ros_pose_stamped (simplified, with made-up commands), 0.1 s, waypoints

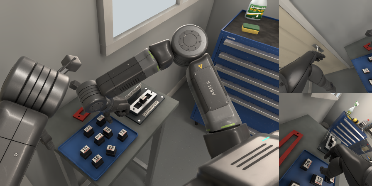R 457 -333 58, 0 0 -100, -26 -97 0, 17, tips 15 24 124, 15 69 126, 7 43 74, -10 41 66, -22 39 60. L 518 -48 268, 0 0 -100, -100 0 0, 96, tips 15 12 123, 21 -106 124, 4 -106 125, -13 -107 122, -28 -104 102. Camera 211 113 662, 24 -69 -68, -92 -38 6
right_pose: {position: {x: 0.4570, y: -0.3331, z: 0.0576}, orientation: {x: 0.992, y: -0.129, z: -0.002, w: 0.001}}
right_gripper: {position: 0.0168}
right_thumb: {thumb_x: 0.0147, thumb_y: 0.0244, thumb_z: 0.1243}
right_index: {index_x: 0.0148, index_y: 0.0692, index_z: 0.1258}
right_middle: {middle_x: 0.0067, middle_y: 0.0431, middle_z: 0.0745}
right_ring: {ring_x: -0.0102, ring_y: 0.0405, ring_z: 0.0656}
right_little: {little_x: -0.0217, little_y: 0.0386, little_z: 0.0595}
left_pose: {position: {x: 0.5177, y: -0.0483, z: 0.2682}, orientation: {x: -0.707, y: 0.707, z: 0.001, w: 0.000}}
left_gripper: {position: 0.0960}
left_thumb: {thumb_x: 0.0150, thumb_y: 0.0120, thumb_z: 0.1231}
left_index: {index_x: 0.0211, index_y: -0.1056, index_z: 0.1242}
left_middle: {middle_x: 0.0040, middle_y: -0.1062, middle_z: 0.1253}
left_ring: {ring_x: -0.0126, ring_y: -0.1069, ring_z: 0.1215}
left_little: {little_x: -0.0282, little_y: -0.1043, little_z: 0.1022}

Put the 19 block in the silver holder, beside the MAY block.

right_pose: {position: {x: 0.4571, y: -0.3243, z: 0.0603}, orientation: {x: 0.993, y: -0.121, z: 0.001, w: -0.002}}
right_gripper: {position: 0.0114}
right_thumb: {thumb_x: 0.0158, thumb_y: 0.0284, thumb_z: 0.1243}
right_index: {index_x: 0.0158, index_y: 0.0642, index_z: 0.1248}
right_middle: {middle_x: 0.0066, middle_y: 0.0433, middle_z: 0.0740}
right_ring: {ring_x: -0.0103, ring_y: 0.0417, ring_z: 0.0644}
right_little: {little_x: -0.0214, little_y: 0.0386, little_z: 0.0596}
left_pose: {position: {x: 0.5179, y: -0.0480, z: 0.2679}, orientation: {x: -0.708, y: 0.707, z: 0.001, w: 0.000}}
